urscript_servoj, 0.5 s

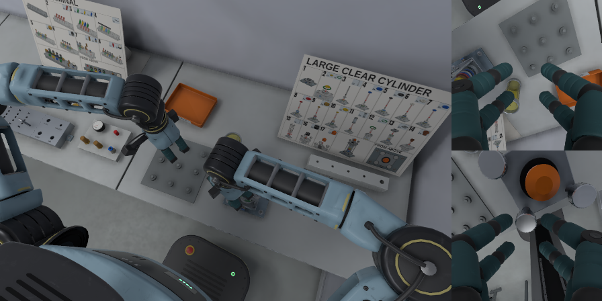R joints 112 26 -103 119 -74 78 20, 348 -31 215, 0 0 -100, -35 -94 0, 29, tips 19 -23 131, 19 23 131, -19 23 131, -19 -23 131. L joints 127 48 -112 124 -67 83 138, 373 150 262, 0 0 -100, 36 93 0, 29, tips 18 23 131, 19 -23 131, -19 -23 131, -19 23 131. Torso joints 709. Base. Camera 212 -122 886, 32 21 -93, 45 -89 -5
servoj([1.9594, 0.4529, -1.7930, 2.0726, -1.2847, 1.3633, 0.3405]) # right
rq_move(188) # right
set_thumb([0.019, -0.023, 0.131]) # right
set_index([0.019, 0.023, 0.131]) # right
set_middle([-0.019, 0.023, 0.131]) # right
set_ring([-0.019, -0.023, 0.131]) # right
servoj([2.2195, 0.8443, -1.9583, 2.1609, -1.1630, 1.4415, 2.4128]) # left
rq_move(188) # left
set_thumb([0.018, 0.023, 0.131]) # left
set_index([0.019, -0.023, 0.131]) # left
set_middle([-0.019, -0.023, 0.131]) # left
set_ring([-0.019, 0.023, 0.131]) # left
set_torso([0.709])
set_base([0.000, 0.000, 0.0000])

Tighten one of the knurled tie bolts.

servoj([1.9588, 0.4473, -1.7921, 2.0732, -1.2849, 1.3619, 0.3467]) # right
rq_move(220) # right
set_thumb([0.019, -0.017, 0.131]) # right
set_index([0.019, 0.018, 0.131]) # right
set_middle([-0.019, 0.018, 0.131]) # right
set_ring([-0.019, -0.017, 0.131]) # right
servoj([2.2185, 0.8459, -1.9594, 2.1616, -1.1648, 1.4406, 2.4124]) # left
rq_move(187) # left
set_base([0.000, 0.000, -0.0004])
